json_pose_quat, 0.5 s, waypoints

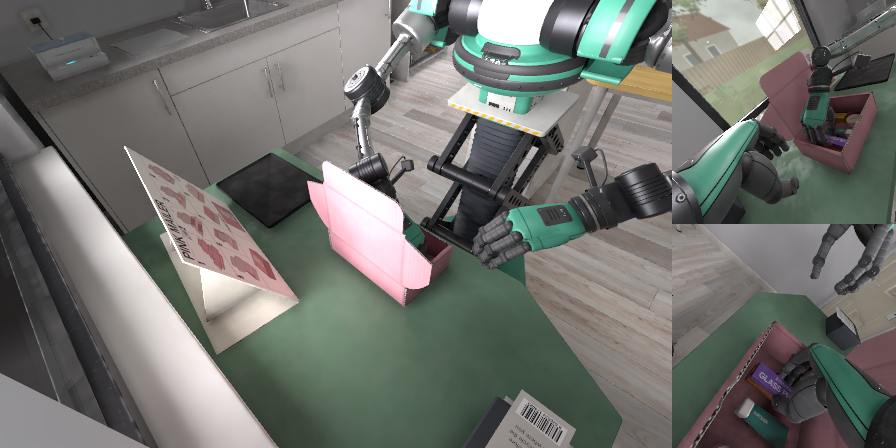R 537 95 30, 6 0 -100, 2 100 0, 21, tips 15 28 124, 21 64 126, 4 64 125, -13 63 121, -27 61 109. L 491 248 152, 21 -33 -92, -75 54 -37, 40, tips 15 -19 124, 21 -74 126, 4 -74 125, -13 -75 121, -28 -76 109. Base. Camera 934 381 643, -43 -56 -71, -73 67 -9
{"right": {"position": [0.537, 0.095, 0.030], "rotation": [0.031, 0.009, 0.999, -0.002], "gripper": 0.021, "thumb": [0.015, 0.028, 0.124], "index": [0.021, 0.064, 0.126], "middle": [0.004, 0.064, 0.125], "ring": [-0.013, 0.063, 0.121], "little": [-0.027, 0.061, 0.109]}, "left": {"position": [0.491, 0.248, 0.152], "rotation": [0.023, -0.434, 0.878, -0.200], "gripper": 0.040, "thumb": [0.015, -0.019, 0.124], "index": [0.021, -0.074, 0.126], "middle": [0.004, -0.074, 0.125], "ring": [-0.013, -0.075, 0.121], "little": [-0.028, -0.076, 0.109]}, "base": [0.000, 0.000, 0.000]}

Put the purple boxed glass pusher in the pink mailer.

{"right": {"position": [0.537, 0.094, 0.031], "rotation": [0.030, 0.010, 0.999, -0.003], "gripper": 0.024, "thumb": [0.015, 0.027, 0.124], "index": [0.021, 0.067, 0.125], "middle": [0.004, 0.065, 0.125], "ring": [-0.013, 0.064, 0.122], "little": [-0.027, 0.063, 0.109]}, "left": {"position": [0.491, 0.247, 0.153], "gripper": 0.024, "thumb": [0.015, -0.027, 0.124], "index": [0.021, -0.064, 0.126], "middle": [0.004, -0.066, 0.125], "ring": [-0.013, -0.067, 0.121], "little": [-0.028, -0.068, 0.109]}}
